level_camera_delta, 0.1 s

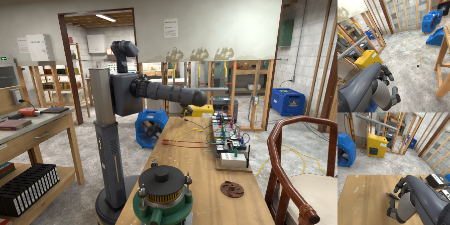R 114 496 1460, -20 96 19, 68 0 73, 11, tips 18 28 107, 18 65 108, 6 43 74, -10 40 66, -21 39 60. L -172 360 1852, 14 96 -23, -85 0 -53, 8, tips 18 -30 106, 18 -63 108, 6 -44 75, -10 -40 66, -21 -39 60. Base. Camera 532, -1 30 96, 100 3 0

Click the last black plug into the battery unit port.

R506509502500502500500t500500500i500500500m500500500l499500500 L500500500500500500501t500500500i500500500m500500501l500500500
